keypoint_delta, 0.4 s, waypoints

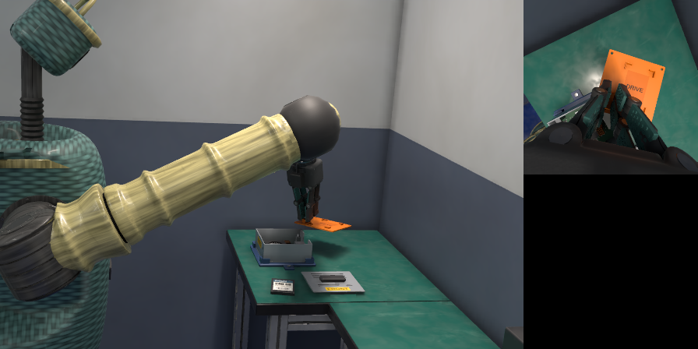R 154 522 1800, 16 96 23, 84 -1 -55, 11. Base. Camera 1430, 1 23 97, 100 -6 0

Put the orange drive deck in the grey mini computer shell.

R440499493543498480513498479 B500500500
